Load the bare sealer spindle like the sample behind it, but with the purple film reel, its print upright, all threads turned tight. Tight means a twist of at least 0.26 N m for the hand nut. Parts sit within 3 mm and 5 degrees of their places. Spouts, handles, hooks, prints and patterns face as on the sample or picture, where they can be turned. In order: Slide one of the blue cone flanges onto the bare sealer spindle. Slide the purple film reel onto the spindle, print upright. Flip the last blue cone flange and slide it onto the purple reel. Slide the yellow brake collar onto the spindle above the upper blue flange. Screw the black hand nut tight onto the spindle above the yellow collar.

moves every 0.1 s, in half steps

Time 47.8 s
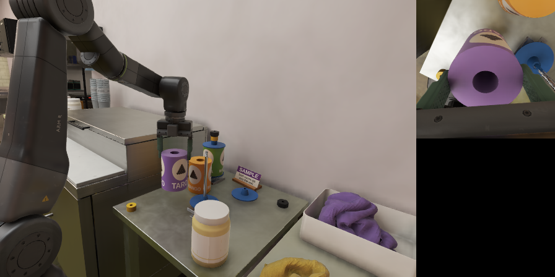C515 R473568433500600500599500489088e427472361

R507430494500536500500
R509432494502536500500
R511432493502538500500
R512432491500538500500
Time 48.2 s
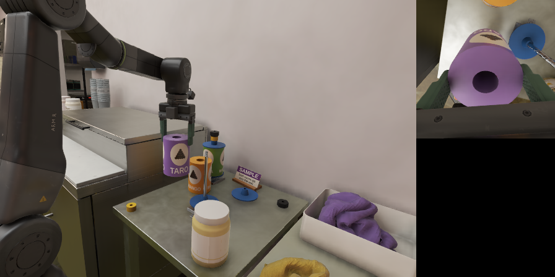C515 R475554432500600500592500461088e426471357

R516434490500536500500
R518436490502536500500
R520436489502536500500
R522438487500536500500
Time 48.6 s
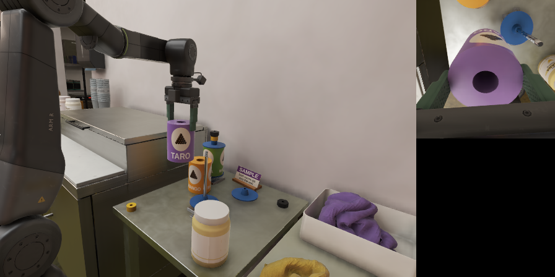C515 R479541430500600500578500437088e426470355

R526440486500536500500
R529442483500536498500
R532446480500536498500
R534450480502536500500
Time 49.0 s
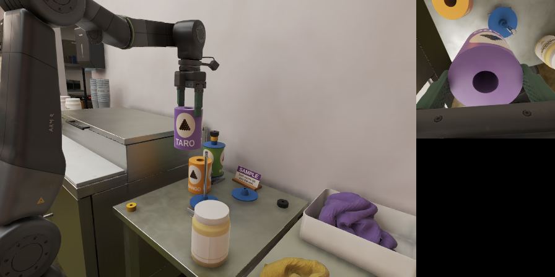C515 R485529427500600499557499418088e428470355

R538458479502536500500
R540466477500536500500
R542482476500536500500
R540498479500536500500
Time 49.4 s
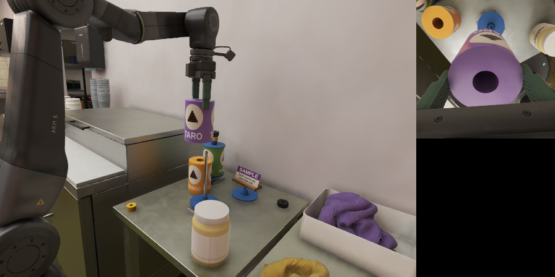C515 R495523422500600500532500405088e431471355

R531512483500532500500
R520518487500528500500
R510516491500520498500
R503510495500512500500
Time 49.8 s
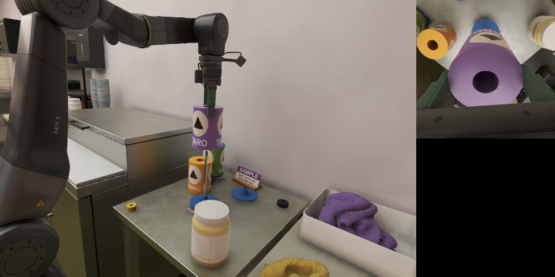C515 R500528419500600499511500401088e433471356

hold
R498496498
hold
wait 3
R497492497
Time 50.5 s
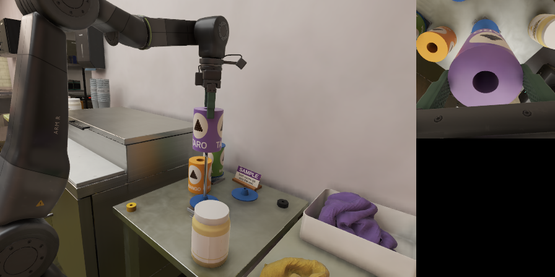C515 R500529419499600500509500400088e433472356

R495492497
hold
hold
hold
R500496498
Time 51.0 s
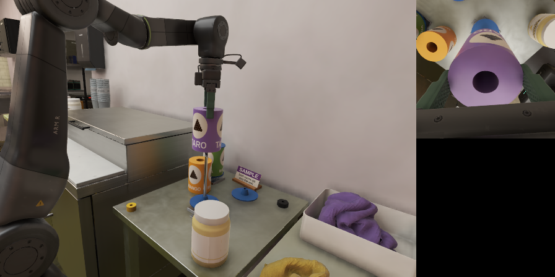C515 R500529419499600500509500400088e433471355

R500500498
R498510498500500498500
R498522498
R498538498
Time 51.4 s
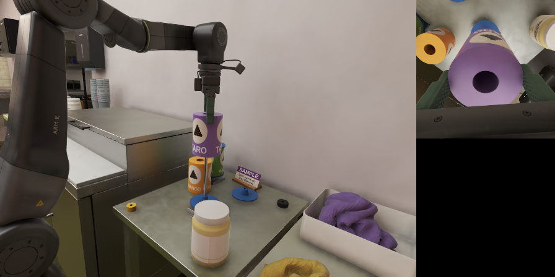C515 R500534419501600500509500400088e433471355

R498554498
R498568498
R498576498
R498580498
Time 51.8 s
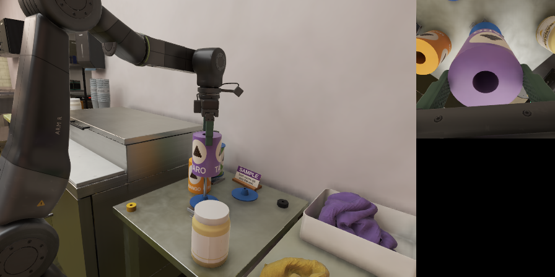C515 R500552419501600500509500400088e434472357

R498582498
R498576498
R497566497
R497550497
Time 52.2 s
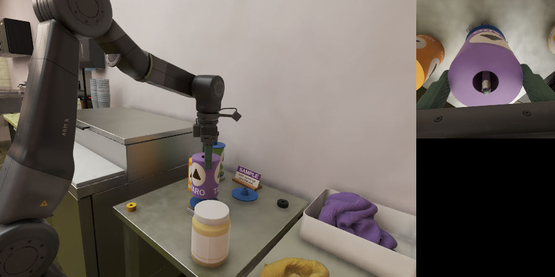C515 R500569419500600500509500400088e437474361

R498538498
R500524498
R498516498
R498508498
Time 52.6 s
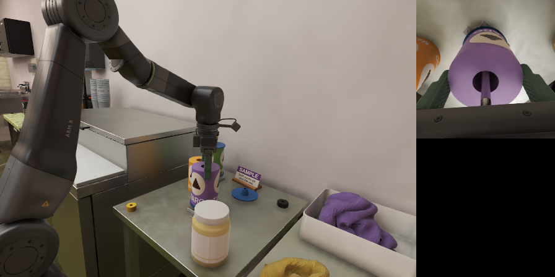C515 R500576419500600500509500400088e439475363

R498508498500498500523
hold
R498502498500500500500
hold
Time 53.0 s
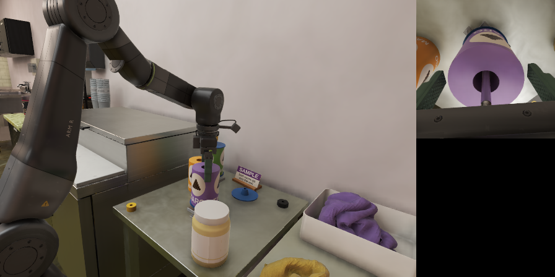C515 R500577419500600500510500400110e439475364

hold
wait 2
R500486498
R500470498
R500444498
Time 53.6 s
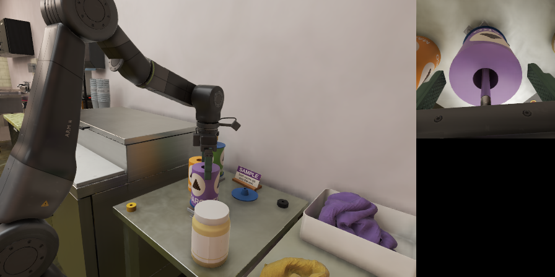C515 R500574419500600500510500400110e438475363

R500426500500502502500
R502422500503506505500
R508430498506510509500
R518454498507516513500
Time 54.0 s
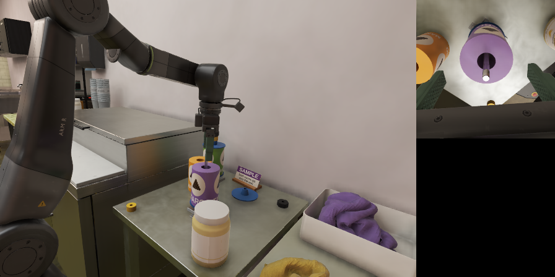C515 R501558419497600502506502400110e436473359

R527482500508522519500
R531504501511526522500
R533516503513528522500
R533522503513528522500
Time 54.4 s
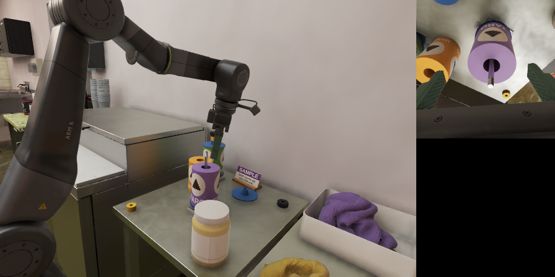C515 R508557420483598512486510401110e444475361

R535524502513528522500
R533526503513528522500
R532526505515526521500
R532528505515526521500
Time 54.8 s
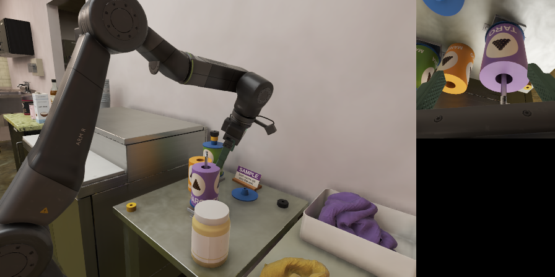C515 R515563421470592527463515408110e455480363

R532528505515528521500
R530530507515528521500
R530530507515528521500
R531530509515528521500
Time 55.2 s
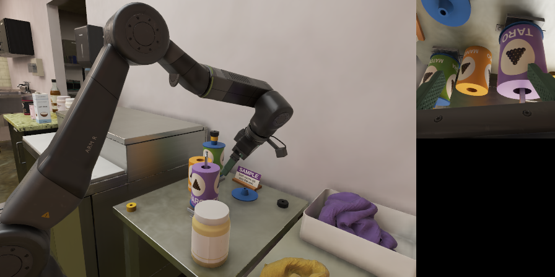C515 R523570422463582544442517420110e465485363

R529530510515528521500
R529532510517526519500
R527532512517526519500
R525532513517528521500
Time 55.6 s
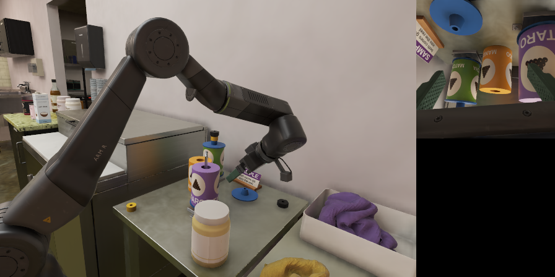C515 R530578425462570561425515436110e474490362

R526532515517528519500
R522534515517528519500
R520534518519528518500
R519534520519528518500
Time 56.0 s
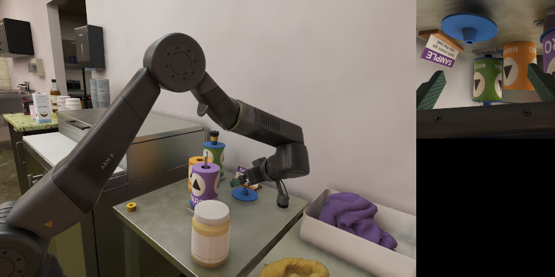C515 R535586429467555577411509455110e482496361

R515534521519526518500
R509532521518524516500
R506526519515522513500
R503516514510516510500
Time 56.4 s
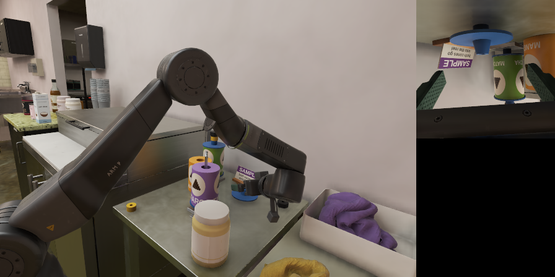C515 R538593434477541588404502473110e488502361

R500510508506510507500
R499504504
R498500500502500500500
hold
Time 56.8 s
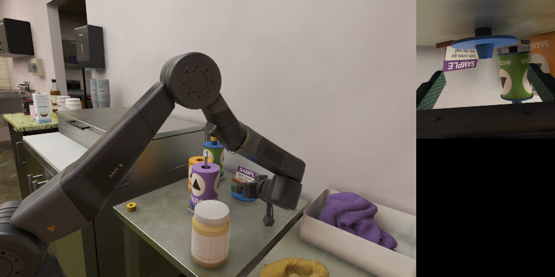C515 R539594435479538590403500478110e489503362

R498498498
hold
R497502503
R495508507
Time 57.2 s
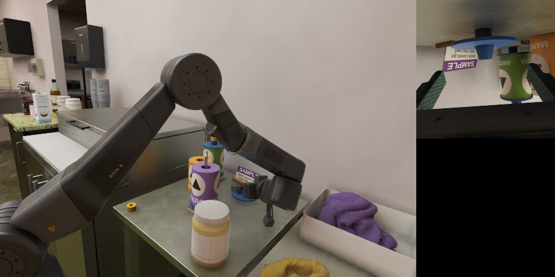C515 R539595435479538590403500477110e490503362

R495516513
R492524518
R491530523
R491532525
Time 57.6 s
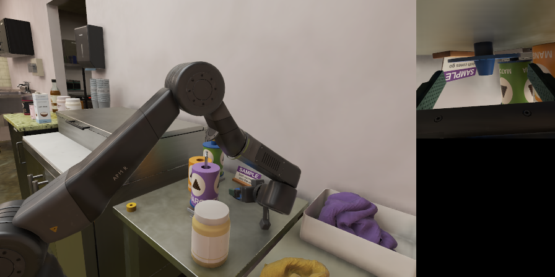C515 R537601440479538590403500477110e491506365

R493528522
R494520518
R496514511
R497506507
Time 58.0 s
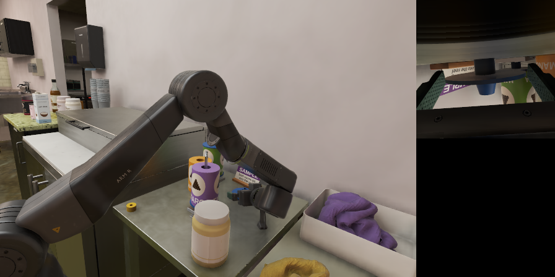C515 R537606443479538590403500477110e493510368

hold
hold
R498500498500500500493
hold
R498498498
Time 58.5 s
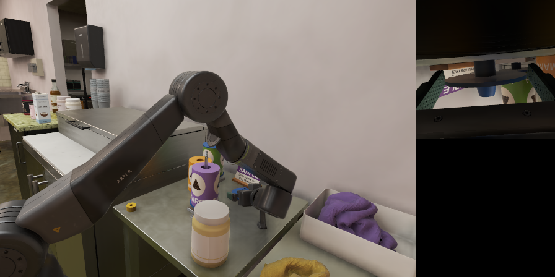C515 R537606443479538590403500477110e493510368

hold
R498498498500500500493
hold
R498498500500500500493
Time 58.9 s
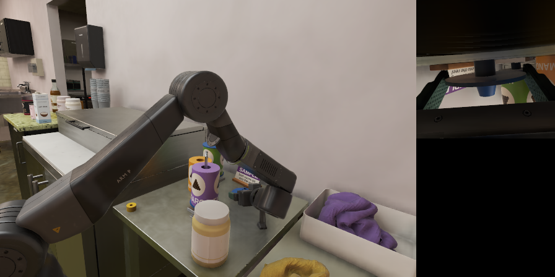C515 R537606443479538590403500477098e493510368

hold
R498498500500500500493
hold
hold
R498494498497502497500
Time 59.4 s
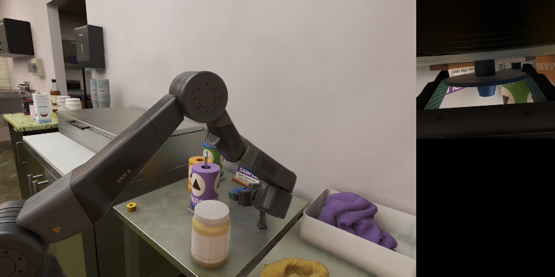C515 R537606443479538590403500478097e493510368

R500490498494502491500
R500482498490502484500
R502476498485502479500
R501468496480504474500
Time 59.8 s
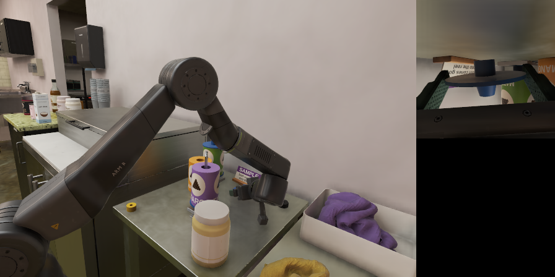C515 R537602443486548586403510479097e488504368

R501466496477504472500
R501466496475502471500
R501466496473502473500
R499466494471500474500
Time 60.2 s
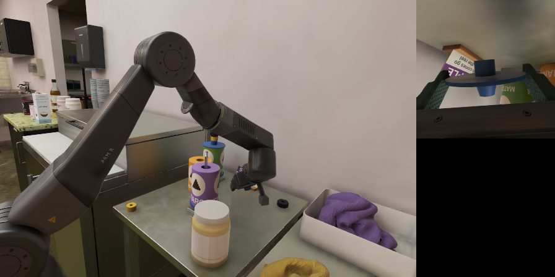C515 R538595442500566576406526477097e476494368

R498466492470498476500
R499466494470498476500
R499464494470496478500
R496464493471494480500
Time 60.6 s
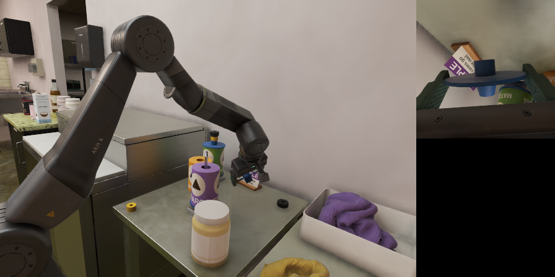C515 R538588441510580559413536467097e465487369

R496464491469492480500
R496464491469490480500
R496464491469488480500
R493464489471486480500
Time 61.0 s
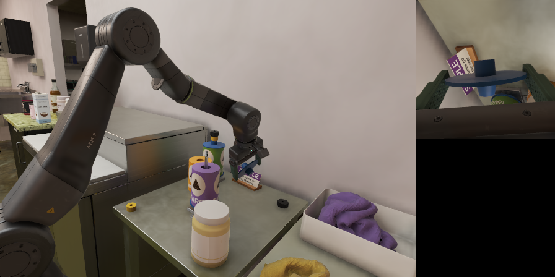C515 R537580439519590540422538451097e457484371

R493462489475486479500
R494462491478484476500
R492462494484482473500
R492462494487484470500
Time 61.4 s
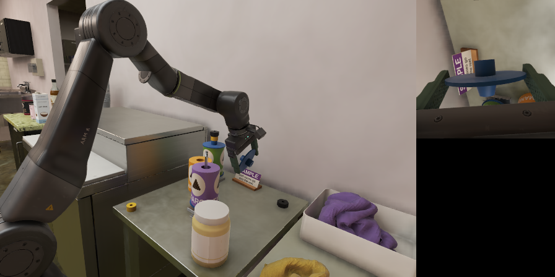C515 R536572437532590530437543436097e451481370

R494460493490486467500
R494462493492488465500
R492462492492490465500
R490462492492492465500
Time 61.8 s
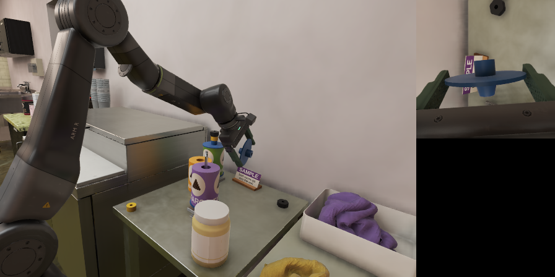C515 R535564436552581527455553428097e443477366

R490462492493494463500
R488462491492496463500
R485462489490498463500
R483464489490500463500
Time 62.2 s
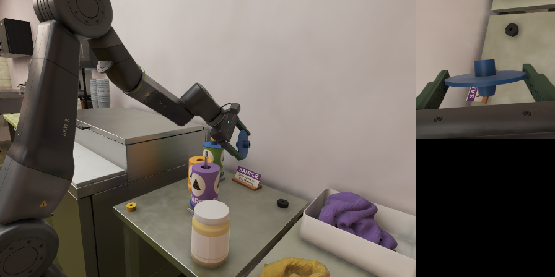C515 R532556434571566524472558423097e437474361

R481464490488500464500
R481466488486500464500
R480468486486502464500
R476472485484504465500
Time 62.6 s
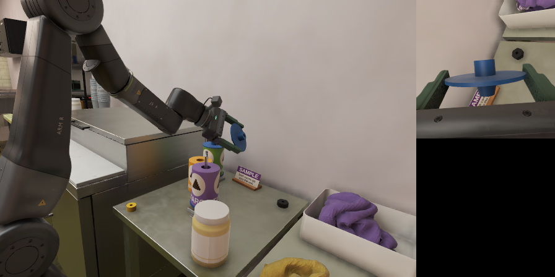C515 R527549431587547517487554417097e434472359

R474474485482506467500
R472478484482506467500
R472482484482506467500
R471484482481508470500
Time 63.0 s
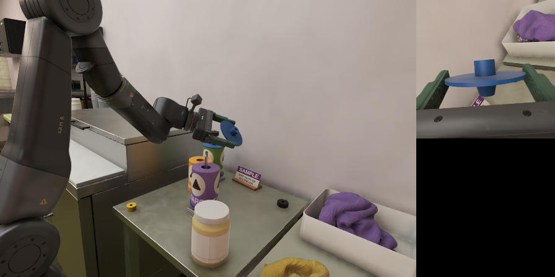C515 R521545428596525508495545411097e432473360

R469488482479510470500
R467492483479512470500
R467494483479512472500
R467498483479514472500
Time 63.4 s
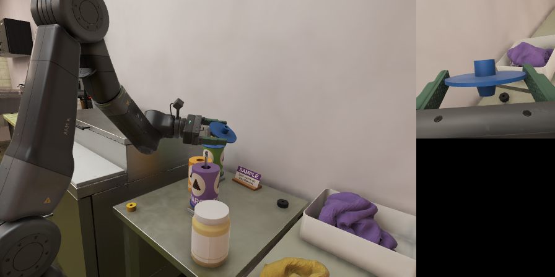C515 R514543424600504497496531405097e433475367

R469500482477514472500
R470504484477514472500
R469506482478516474500
R470510484478518474500
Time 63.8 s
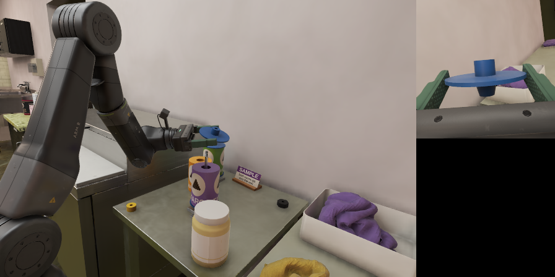C515 R507544421598482487490515402097e435480378

R472512486478518474500
R479514488479516478500
R483512489481514482500
R488508492487510487500
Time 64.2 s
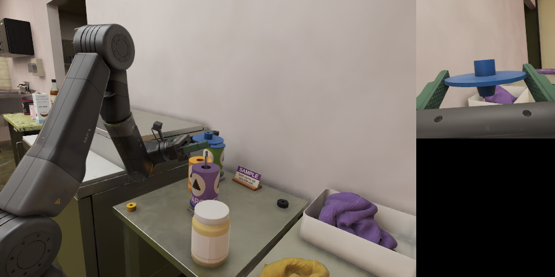C515 R503547419592465480480502402097e438487389

R493506495492506492500
R497502497497504497500
R500500498
hold
hold
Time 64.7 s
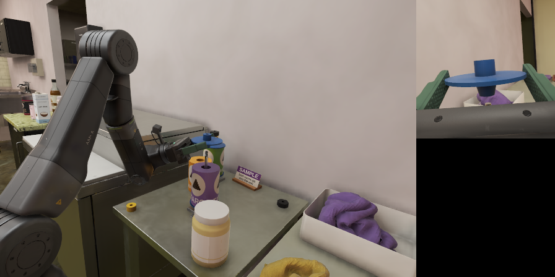C515 R502548418590462479477500403097e439489392

hold
hold
hold
R502498498
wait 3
R500502498
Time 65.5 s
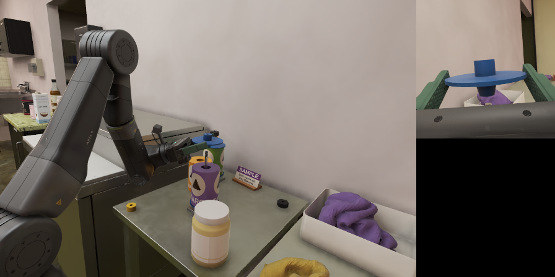C515 R503548418590462479477500403097e439489392

R499504496
R499508496
R500512498
R500512498
